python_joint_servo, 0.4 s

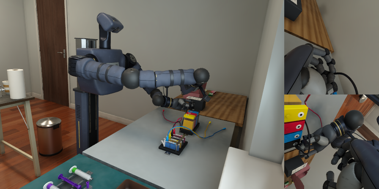R joints 85 2 -72 38 -46 94 -13, 590 114 240, 2 97 -23, -85 -10 -51, 6, tips 18 32 107, 18 63 108, 6 44 75, -10 40 66, -21 39 59. L joints 36 27 -62 108 -38 -101 170, 597 180 131, 99 -5 -13, -4 -100 9, 0, tips 16 -40 107, 23 -52 109, 5 -34 93, -10 -43 55, -22 -42 50. Torso joints 604. Base. Camera 858 -921 469, -48 84 -25, 86 51 6
right.servo_j([1.481, 0.034, -1.264, 0.655, -0.805, 1.635, -0.226])
right.gripper.move(0.006)
right.move_thumb(0.018, 0.032, 0.107)
right.move_index(0.018, 0.063, 0.108)
right.move_middle(0.006, 0.044, 0.075)
right.move_ring(-0.010, 0.040, 0.066)
right.move_little(-0.021, 0.039, 0.059)
left.servo_j([0.628, 0.465, -1.077, 1.893, -0.667, -1.760, 2.970])
left.gripper.move(0.000)
left.move_thumb(0.016, -0.040, 0.107)
left.move_index(0.023, -0.052, 0.109)
left.move_middle(0.005, -0.034, 0.093)
left.move_ring(-0.010, -0.043, 0.055)
left.move_little(-0.022, -0.042, 0.050)
torso.move(0.604)
base.move(0.000, 0.000, 0.000)

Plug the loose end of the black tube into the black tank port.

right.servo_j([1.482, 0.028, -1.265, 0.645, -0.806, 1.638, -0.230])
right.gripper.move(0.007)
left.servo_j([0.579, 0.468, -1.023, 1.901, -0.697, -1.722, 2.948])
left.move_thumb(0.019, -0.050, 0.100)
left.move_index(0.021, -0.046, 0.104)
left.move_middle(0.005, -0.034, 0.094)
left.move_ring(-0.010, -0.044, 0.055)
left.move_little(-0.022, -0.043, 0.050)
